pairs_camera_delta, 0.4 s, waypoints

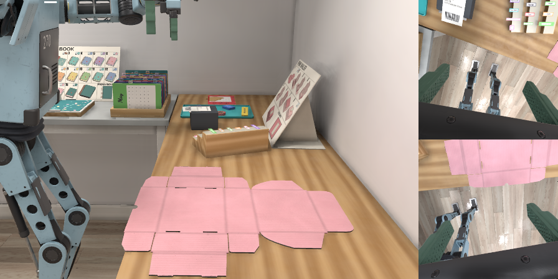R -140 -269 1006, -1 95 31, 12 31 -94, 110. L -126 -369 1485, -1 95 31, 12 31 -94, 110. Base. Camera 494, 1 -95 -31

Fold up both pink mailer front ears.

R: position x=+1 y=+0 z=-1 rotation rx=+0.1 ry=+0.0 rz=+0.0 | L: position x=+1 y=+0 z=-1 rotation rx=+0.1 ry=+0.0 rz=+0.0 | base forward=+23 left=-44 turn_left=-1.5
